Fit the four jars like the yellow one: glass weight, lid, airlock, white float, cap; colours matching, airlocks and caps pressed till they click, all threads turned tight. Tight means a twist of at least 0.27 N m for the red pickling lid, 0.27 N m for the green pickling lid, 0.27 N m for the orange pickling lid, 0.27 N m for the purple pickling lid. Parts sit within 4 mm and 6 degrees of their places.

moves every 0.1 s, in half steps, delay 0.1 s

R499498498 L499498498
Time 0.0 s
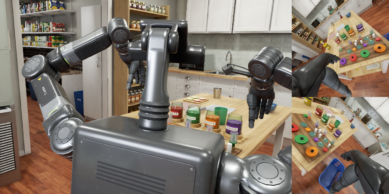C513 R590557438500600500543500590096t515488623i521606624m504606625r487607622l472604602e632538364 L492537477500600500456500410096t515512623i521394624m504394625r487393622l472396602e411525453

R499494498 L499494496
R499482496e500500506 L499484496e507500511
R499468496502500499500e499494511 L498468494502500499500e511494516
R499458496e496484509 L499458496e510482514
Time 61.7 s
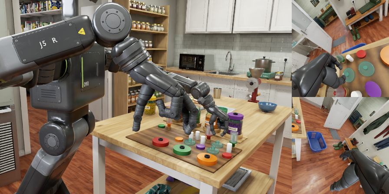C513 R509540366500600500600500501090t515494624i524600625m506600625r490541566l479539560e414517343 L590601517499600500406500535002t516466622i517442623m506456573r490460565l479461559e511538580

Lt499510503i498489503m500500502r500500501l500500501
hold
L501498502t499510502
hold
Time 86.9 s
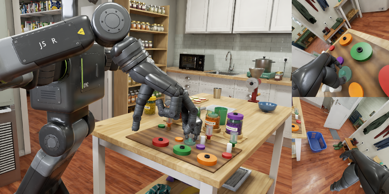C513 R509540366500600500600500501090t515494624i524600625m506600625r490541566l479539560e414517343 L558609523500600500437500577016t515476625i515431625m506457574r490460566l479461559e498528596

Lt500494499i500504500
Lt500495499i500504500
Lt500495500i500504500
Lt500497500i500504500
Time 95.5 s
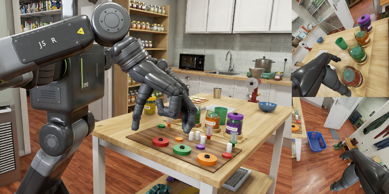C513 R508539366500600500600500501090t515494624i524600625m506600625r490541566l479539560e414517343 L552577615501600499400500494096t515509624i524401626m506395625r490460566l479461559e451516615

L524506396502534499500t500491500i500504498m501512500
L526514383500538500500t500492500i500506499m501512500
L523514380500536500500t500490500i500510500m500512500
L517516379500536500500t500497500i500512500m500506500
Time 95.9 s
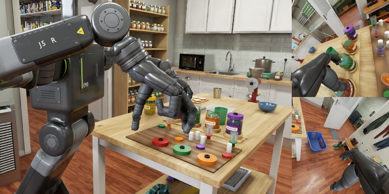C513 R509540366500600500600500501090t515494624i524600625m506600625r490541566l479539560e414517343 L557578592500600500402500519065t515492625i523411626m507413625r490460566l479461559e460516614

L513514380500536500500t500499500i500504500m500505500
L507514382500534500500t500499500i500504500m500503500
L505514382500534500500
L503516396500530500500
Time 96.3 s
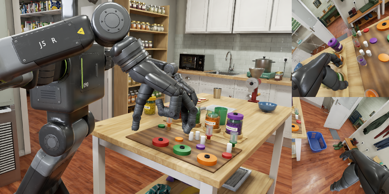C513 R509540366500600500600500501090t515494624i524600625m506600625r490541566l479539560e414517343 L559581571500600500408500540055t515489625i523419626m506419626r490460566l479461559e468517612

L503520410500526500500t500500499m500501500
L501528444500516500500t500496499i500503499m500503499r500500499
L499532473500508500500t500499500i500500499m500501500r500499500
L498522492t500499500i500499500
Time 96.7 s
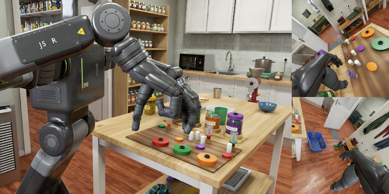C513 R509540366500600500600500501090t515494624i524600625m506600625r490541566l479539560e414517343 L560585553500600500417500556050t515487624i523422625m506421625r490460566l479461559e477519609

Lm500499500r500500501
hold
hold
hold
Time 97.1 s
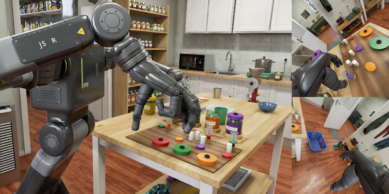C513 R509540366500600500600500501090t515494624i524600625m506600625r490541566l479539560e414517343 L559588552500600500417500556050t515486624i523420625m506421625r490460566l479461559e478520609

L500500500
L500506500
L501516502
L501526502
L500536500
